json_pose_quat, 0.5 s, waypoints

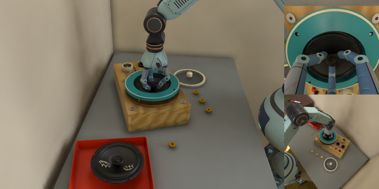R 521 70 122, 0 -1 -100, 100 -1 0, 29, tips 0 -20 146, 20 13 146, -21 13 146. Base. Camera 318 918 688, 23 -78 -58, -96 -28 1
{"arm": {"position": [0.521, 0.070, 0.122], "rotation": [0.001, 0.712, 0.702, -0.003], "gripper": 0.029, "thumb": [0.000, -0.020, 0.146], "index": [0.020, 0.013, 0.146], "middle": [-0.021, 0.013, 0.146]}, "base": [0.000, 0.000, 0.000]}

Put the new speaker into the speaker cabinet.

{"arm": {"position": [0.521, 0.070, 0.108], "rotation": [0.002, 0.712, 0.702, -0.002], "gripper": 0.014, "thumb": [0.000, 0.002, 0.134], "index": [-0.017, -0.003, 0.120], "middle": [0.017, -0.004, 0.119]}}
